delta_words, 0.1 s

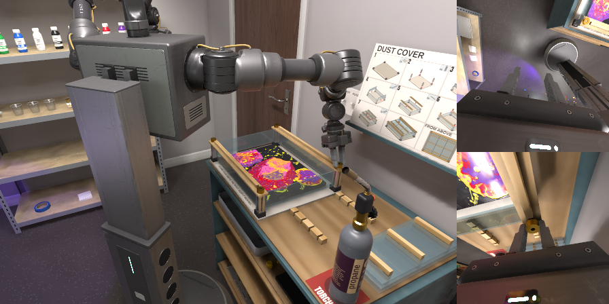R 422 610 998, 14 94 -31, 91 0 41, 25. L -350 285 1395, 0 100 0, 44 0 -90, 50. Base. Camera 1588, -2 48 88, 100 3 0

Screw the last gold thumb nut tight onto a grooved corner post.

R left 1 tipaway 0 open 11 L right 0 B500500500
